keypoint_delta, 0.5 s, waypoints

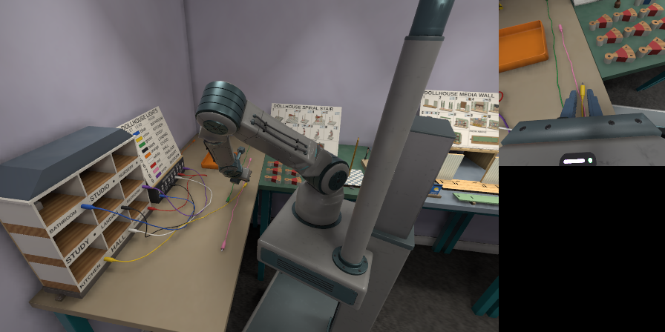R -20 567 895, 24 72 65, 94 0 -34, 19. Base. Camera 1426, 1 49 87, 100 -2 0

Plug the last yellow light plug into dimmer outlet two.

R505511511500501499500501500 B500500500
